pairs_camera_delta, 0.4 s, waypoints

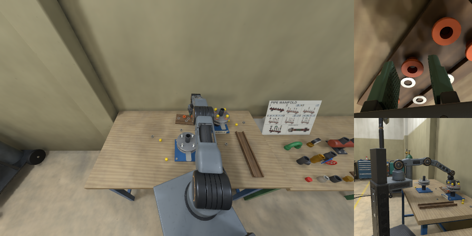R 141 -24 1037, 0 67 74, 64 57 -52, 39. Base. Head -21 48. Camera 1610, 0 -67 -74

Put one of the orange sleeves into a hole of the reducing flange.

position x=+0 y=+1 z=+3 rotation rx=+0.1 ry=-0.7 rz=-0.1 | base forward=+0 left=+0 turn_left=+0.1
